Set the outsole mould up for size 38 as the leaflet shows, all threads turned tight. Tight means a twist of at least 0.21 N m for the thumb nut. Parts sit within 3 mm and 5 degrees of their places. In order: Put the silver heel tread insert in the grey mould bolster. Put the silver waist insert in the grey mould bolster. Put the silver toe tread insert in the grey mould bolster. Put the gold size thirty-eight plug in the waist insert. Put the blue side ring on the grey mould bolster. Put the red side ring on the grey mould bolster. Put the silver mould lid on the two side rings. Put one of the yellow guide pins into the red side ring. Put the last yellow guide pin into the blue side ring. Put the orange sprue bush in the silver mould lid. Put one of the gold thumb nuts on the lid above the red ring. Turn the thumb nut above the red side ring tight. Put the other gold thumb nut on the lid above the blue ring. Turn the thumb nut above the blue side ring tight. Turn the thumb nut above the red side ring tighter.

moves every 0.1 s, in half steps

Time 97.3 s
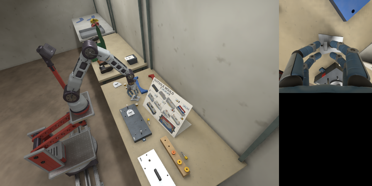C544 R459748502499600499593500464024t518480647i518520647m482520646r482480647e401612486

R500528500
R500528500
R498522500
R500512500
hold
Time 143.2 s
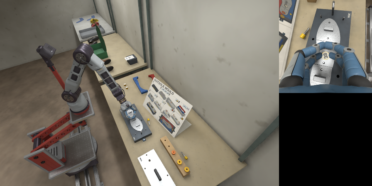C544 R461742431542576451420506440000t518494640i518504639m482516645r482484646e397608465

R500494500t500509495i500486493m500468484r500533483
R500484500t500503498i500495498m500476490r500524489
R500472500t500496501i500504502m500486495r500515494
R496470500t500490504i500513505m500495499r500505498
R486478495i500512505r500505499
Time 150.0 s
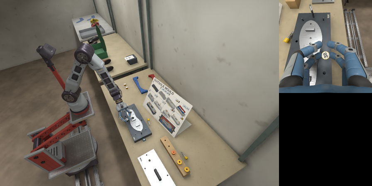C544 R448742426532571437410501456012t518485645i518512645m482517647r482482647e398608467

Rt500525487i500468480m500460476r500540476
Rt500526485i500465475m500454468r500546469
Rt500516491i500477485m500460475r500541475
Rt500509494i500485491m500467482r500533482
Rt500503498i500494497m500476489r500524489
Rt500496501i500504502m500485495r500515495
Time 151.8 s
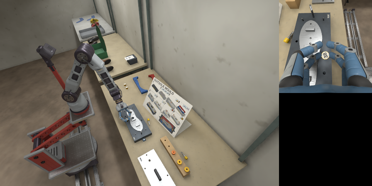C544 R448742426532571437410501456012t518484644i518512644m482517647r482482647e398608467

Rt500512495i500484492m500472487r500528487
Rt500526486i500465478m500458473r500543473
Rt500526485i500466476m500454468r500546469
Rt500516490i500478485m500460474r500541474
Rt500509494i500487492m500467482r500533482
Rt500503498i500496498m500476489r500525489
Rt500496501i500505502m500485494r500515494
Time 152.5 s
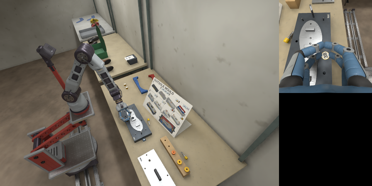C544 R448742426532571437410501456000t518492641i518503640m482516646r482483647e398608467

Rt500490504i500514506m500495499r500505499
Rr500506498
Rt500504499i500496498m500481492r500520492
Rt500521490i500473484m500464480r500536480
Rt500529483i500462473m500454468r500546468
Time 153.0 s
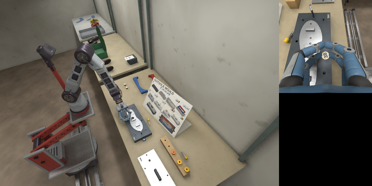C544 R448742427532571437410501456000t518493641i518503639m482516647r482483646e398608467

Rt500520487i500472480
Rt500516490i500477485m500458472r500543473
Rt500510494i500486492m500465480r500535481
Rt500504497i500494497m500473486r500527487
Rt500497500i500503501m500482492r500518493
Rt500491503i500512505m500492497r500508497
Rt500490504i500514506m500494498r500505499
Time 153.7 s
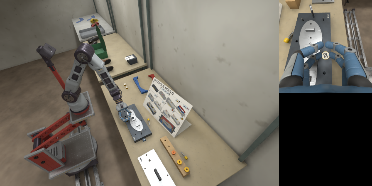C544 R448742427532571437410501456007t518487643i518509642m482517647r482482646e398608467

Rt500498501i500503502m500486495r500513495
Rt500516493i500479489m500469484r500531485
Rt500529484i500463474m500455470r500545470
Rt500524486i500468477m500455468r500546469
Rt500516491i500478486m500459474r500541474
R500496500t500509495i500487493m500467481r500534482
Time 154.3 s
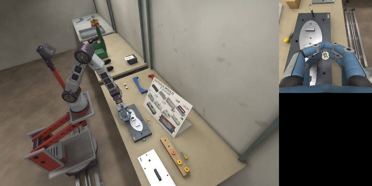C544 R448742426532571437410501456000t518493641i518503639m482515646r482483646e398608467

R502486500500502498500t500503498i500495498m500475488r500526488
R506470502496508498500t500496501i500504502m500484494r500516494
R518450507492516497500t500489504i500513506m500494498r500506498
R529442512490526497500i500513506m500495499
R539454515490538499500t500503499i500496498m500481492r500519492
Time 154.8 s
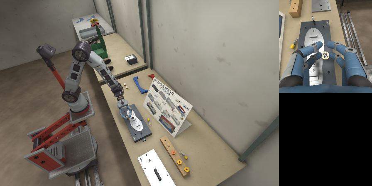C544 R451733428526568431406501466014t518484644i518513645m482517647r482482647e394605470

R543478517492546501500t500521490i500473484m500464480r500536481
R541500517498544506500t500529483i500462472m500454467r500546469
R531516514504534506500t500519489i500474482m500456470r500544471
R520532507504520504500t500512493i500483490m500463478r500537479
R510534505502510502500t500505497i500492496m500471485r500529486
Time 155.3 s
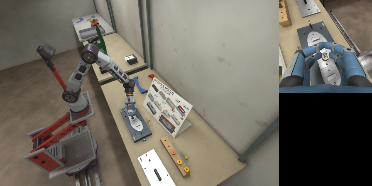C544 R459734431499567426400497498000t518493641i518503639m482516646r482483646e405614474

Rt500499500i500501501m500480492r500520492
R500506500502500500500t500492503i500510505m500490497r500510497
Rt500490504i500514506m500495499r500505499
Rt500495502i500507503m500490496r500510496
Rt500513494i500483491m500472486r500528486
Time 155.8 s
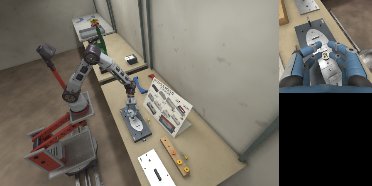C544 R459736432498568427400496499014t518484644i518514645m482517647r482482647e407616474

Rt500527485i500465477m500457472r500543473
Rt500526485i500466476m500454468r500546469
Rt500515491i500479486m500459474r500541475
Rt500509496i500487493m500467482r500533483
Rt500502499i500496498m500475489r500524489
Rt500495502i500505503m500485494r500515495
Rt500489504i500514506m500495499r500505499
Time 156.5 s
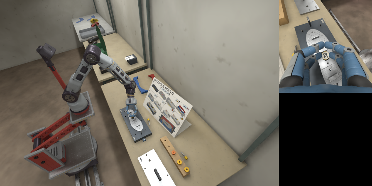C544 R459736432498568427400496499000t518490642i518506641m482516647r482483647e407616474

Rm500494498
Rt500503499i500497499m500482493r500518493
Rt500520490i500474485m500465481r500535481
Rt500530483i500461472m500454468r500547468
Rt500521487i500471479r500546468
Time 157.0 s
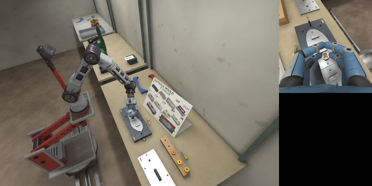C544 R459736432498568427400496499000t518494641i518503639m482516646r482483646e407616474

Rt500514492i500480487m500460475r500540475
Rt500507496i500488494m500468483r500532483
Rt500501499i500496499m500476489r500523489
Rt500494502i500505503m500486495r500514495
Rt500489504i500514505m500495498r500505498
Ri500513505
Rt500507497i500492496m500477490r500523490
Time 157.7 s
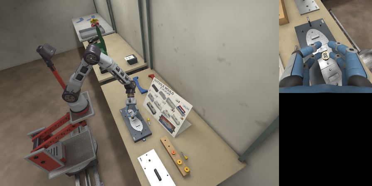C544 R459736432498568427400496499016t518483645i518515645m482517647r482482647e407616474

Rt500524488i500470482m500461477r500539478
Rt500529483i500462473m500454468r500546469
Rt500517490i500476484m500457472r500543473
Rt500510494i500485491m500465480r500535480
Rt500504498i500493497m500473487r500527487
Rt500497501i500502502m500482493r500518493
Rt500491503i500512505m500492497r500508497
Rt500490503i500514505m500495498r500505498
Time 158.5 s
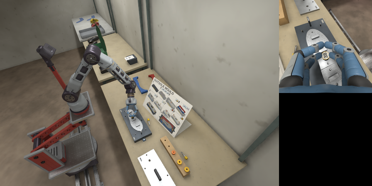C544 R459736432498568427400496499001t518489642i518506642m482517647r482482647e407616474

Rt500497502i500505502m500488496r500512496
Rt500515494i500481490m500470485r500530486
Rt500528485i500463476m500456471r500544472
Rt500525485i500466476m500454468r500546469
Rt500515492i500479487m500460475r500540476
Rt500508495i500488493m500468482r500532483
Rt500502499i500497499m500476489r500523490
Rt500495502i500506503m500486495r500514495
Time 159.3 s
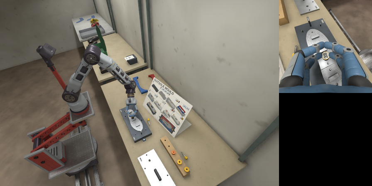C544 R459736432498568427400496499000t518492641i518503640m482516647r482483646e407616474

Rt500490504i500514506m500495499r500505499
Rm500494498
Rt500505498i500493497m500479491r500521491
Rt500522489i500471483m500462478r500538479
Rt500529483i500462473m500454468r500546468
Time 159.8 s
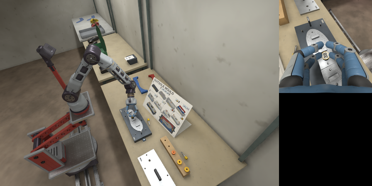C544 R459736432498568427400496499000t518492641i518504640m482516647r482483647e407616474

Rt500520487i500473480
Rt500513492i500482488m500462476r500539477
Rt500506496i500490495m500469484r500530485
Rt500500499i500499500m500478491r500522491
Rt500493502i500508504m500488495r500512496
Rt500490504i500515506m500495498r500505498
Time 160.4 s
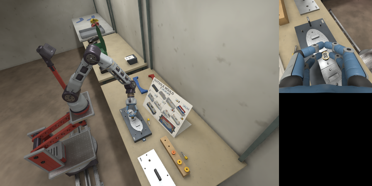C544 R459736432498568427400496499000t518490642i518504641m482516647r482483647e407616474

Ri500513505m500494498
Rt500509496i500489494m500475488r500525489
Rt500525487i500467479m500460475r500540476
Rt500528484i500463474m500454468r500546469
Rt500519489i500474482
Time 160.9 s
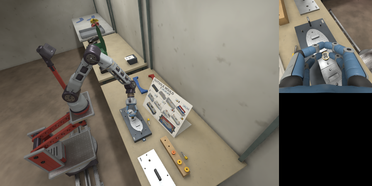C544 R459736432498568427400496499000t518493641i518503639m482515646r482483646e407616474

Rt500512493i500482489m500462477r500538477
Rt500506496i500491495m500470484r500531484
Rt500499500i500499500m500479491r500522491
Rt500493503i500508504m500488496r500512496
Rt500489504i500515506m500495498r500505498
Rt500491503i500513505m500494498r500506498
Rt500509496i500489495m500476489r500525489
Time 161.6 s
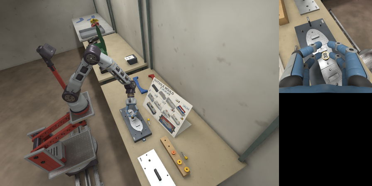C544 R459736432498568427400496499017t518482644i518515645m482517647r482482647e407616474

Rt500525487i500467480m500460476r500540476
Rt500528483i500462473m500454468r500546468
Rt500519489i500474481m500455469r500545469
Rt500512493i500483489m500462477r500538477
Rt500506497i500491495m500470484r500531485
Rt500499500i500499500m500478491r500522491
Rt500493503i500508504m500488496r500512496
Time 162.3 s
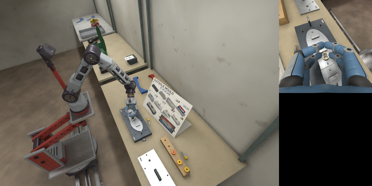C544 R459736432498568427400496499000t518491641i518504640m482516647r482483647e407616474

Rt500489504i500514506m500495498r500506498
Rt500495502i500508503m500489496r500512496
Rt500512494i500484491m500470485r500530485
Rt500527485i500465476m500456471r500544471
Rt500525486i500467477m500454468r500546469
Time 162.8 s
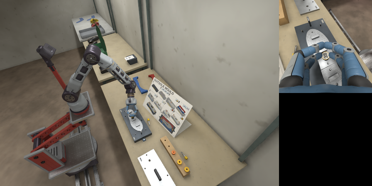C544 R459736432498568427400496499000t518493640i518503638m482516646r482484646e407616474

Rt500515492i500480487m500459474r500541475
Rt500508496i500488494m500467482r500533483
Rt500501499i500497499m500475488r500524489
Rt500495502i500505503m500485494r500515494
Rt500489504i500514506m500495498r500505498
hold
Rt500504498i500496498m500481492r500519492
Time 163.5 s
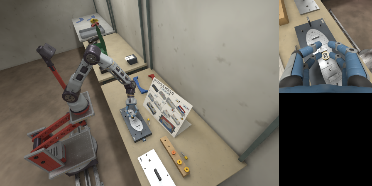C544 R459736432498568427400496499016t518483644i518515645m482517647r482482646e407616474

Rt500521490i500473484m500464480r500536481
Rt500529483i500462473m500454468r500546469
Rt500519489i500474482m500456470r500544471
Rt500511494i500483490m500463478r500537479
Rt500505498i500492497m500471486r500528487
Rt500498501i500501501m500480492r500519492
Rt500492503i500510505m500490497r500510497
Rt500489504i500514506m500494499r500505499
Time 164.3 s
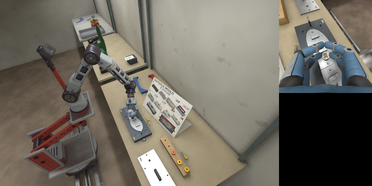C544 R459736432498568427400496499000t518490642i518506641m482517647r482483646e407616474

Rt500495502i500507503m500490496r500509497
Rt500513495i500483491m500472486r500528487
Rt500527485i500465477m500457472r500543473
Rt500526484i500466475m500454468r500546468
Rt500516491i500479487m500459475r500541475
Rt500509495i500487493m500467482r500533482
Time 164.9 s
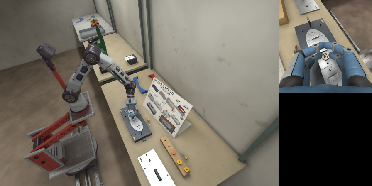C544 R459736432498568427400496499000t518493641i518503639m482516646r482483646e407616474

Rt500502499i500496499m500476489r500524489
Rt500496502i500505503m500485494r500515494
Rt500490504i500514506m500495499r500505499
Rt500491503r500506498
Rt500502499i500497499m500483493r500518493
Rt500519490i500474485m500465481r500535481
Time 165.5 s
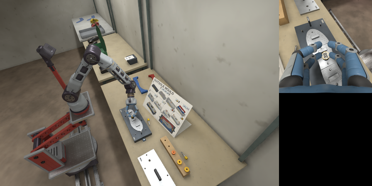C544 R459736432498568427400496499007t518487643i518510643m482517647r482483647e407616474

Rt500529483i500461472m500454467r500546468
Rt500521488i500472480m500455469r500545470
Rt500513493i500482489m500462477r500538478
Rt500506497i500491495m500470485r500530485
Rt500499500i500499500m500479491r500521491
Rt500493502i500509504m500489496r500511496
